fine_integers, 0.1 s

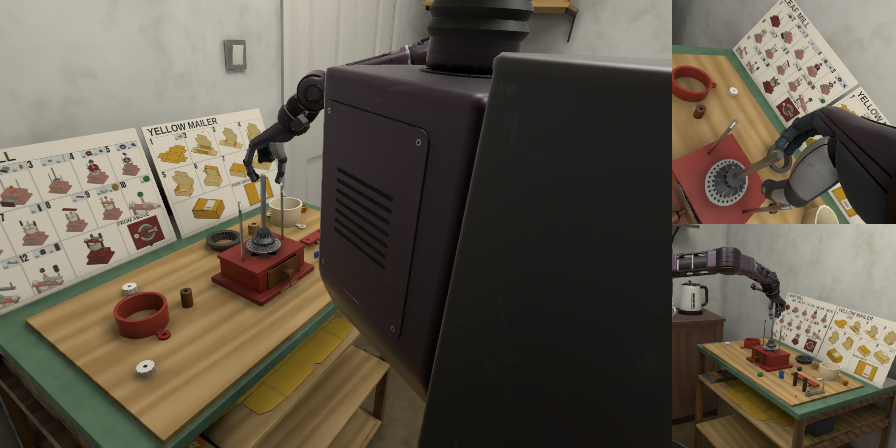R 576 -51 250, 0 1 -100, 69 72 0, 36, tips 12 15 104, 20 64 105, 5 63 105, -8 34 54, -18 34 47. Base. Camera -159 231 523, 77 -47 -43, -51 -86 5
57576,-5079,24976,-11654,-29158,-80,3570,1212,1501,10385,1982,6351,10532,548,6311,10479,-801,3447,5356,-1817,3425,4696,0,0,0

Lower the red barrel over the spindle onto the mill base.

57579,-5109,26609,-11652,-29157,-80,3590,1224,1488,10388,1978,6360,10529,543,6285,10467,-800,3446,5486,-1817,3425,4796,1,-2,0
